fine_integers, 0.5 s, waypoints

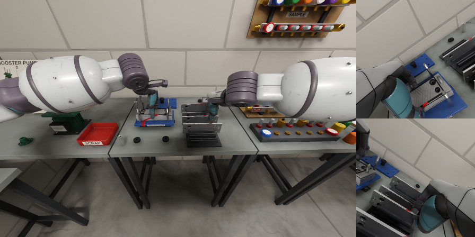R 733 -170 889, 17 0 -98, 98 -1 17, 1, tips 22 46 152, 30 67 154, 6 67 154. L 774 110 896, 0 1 -100, -100 1 0, 53, tips 21 -20 153, 30 -94 155, 6 -94 155. Base. Head -1 37. Camera 267 -2 1230, 79 -2 -61, -2 -100 0
73330,-16958,88949,21363,21238,1837,57,2179,4613,15234,2987,6697,15363,598,6723,15354,77420,11035,89589,-22088,22264,122,5304,2131,-2018,15334,2984,-9352,15497,599,-9371,15511,0,0,0,-245,6536

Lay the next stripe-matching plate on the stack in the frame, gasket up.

73320,-17013,89637,21432,21284,1785,0,2270,5901,14882,2910,5921,15105,589,6303,15216,77429,11028,89600,-22087,22259,116,3784,2231,-3507,15137,2928,-8489,15365,615,-8862,15397,4,9,-2,-256,6536
